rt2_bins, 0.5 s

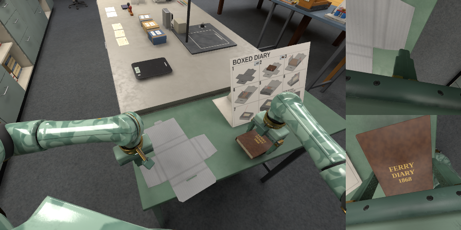R 534 -228 41, -1 0 -100, -78 -63 1, 100. L 317 199 58, 0 0 -100, -69 73 0, 0. Base. Camera 114 20 609, 62 17 -77, 26 -97 0

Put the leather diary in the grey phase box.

0 109 171 139 128 128 131 46 128 128 128 128 128 128 255 128 128 128
